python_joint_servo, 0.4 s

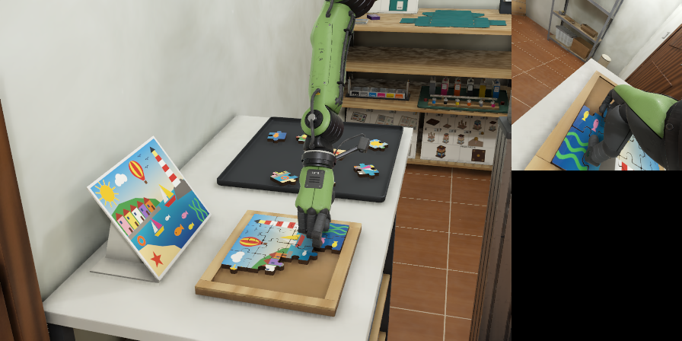R joints -52 68 88 0 74, 255 -510 25, 1 4 -100, 99 -12 0, 31, tips 16 15 108, 16 79 108, 7 44 74, -10 40 66. Torso joints 832. Base. Camera 1275 -437 623, -90 -17 -40, -18 98 -3
arm.servo_j([-0.906, 1.179, 1.534, -0.006, 1.298])
arm.gripper.move(0.031)
arm.move_thumb(0.016, 0.015, 0.108)
arm.move_index(0.016, 0.079, 0.108)
arm.move_middle(0.007, 0.044, 0.074)
arm.move_ring(-0.010, 0.040, 0.066)
torso.move(0.832)
base.move(0.000, 0.000, 0.000)

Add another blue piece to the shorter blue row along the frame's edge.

arm.servo_j([-0.943, 1.282, 1.493, 0.052, 1.452])
